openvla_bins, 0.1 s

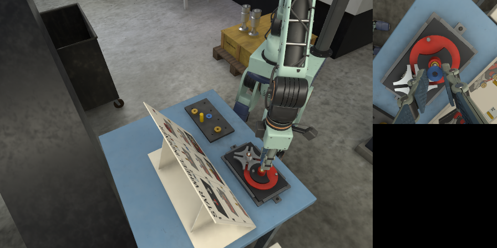R 247 112 745, 7 65 75, -12 76 -64, 25. Base. Camera 1655, -7 -65 -76

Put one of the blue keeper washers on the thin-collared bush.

128 130 130 128 128 128 0 128 128 128
